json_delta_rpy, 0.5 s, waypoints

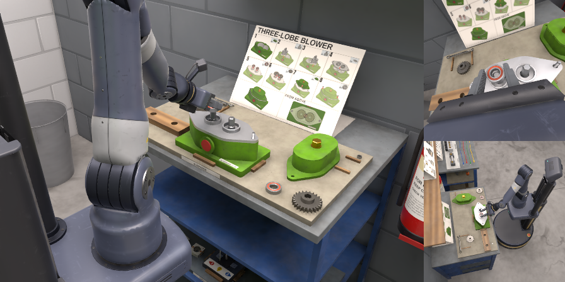R 473 166 166, 83 6 -56, 8 -100 0, 41. Base. Camera -256 -579 685, 59 61 -53, 72 -70 0

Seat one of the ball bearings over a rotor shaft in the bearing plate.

{"arm": {"position": {"x": -1.4, "y": 1.4, "z": -28.0}, "rotation": {"roll": 0.0, "pitch": 0.0, "yaw": 0.1}, "grip": 0.28}, "base": {"forward": 0.1, "left": -0.3, "turn_left": 0.0}}
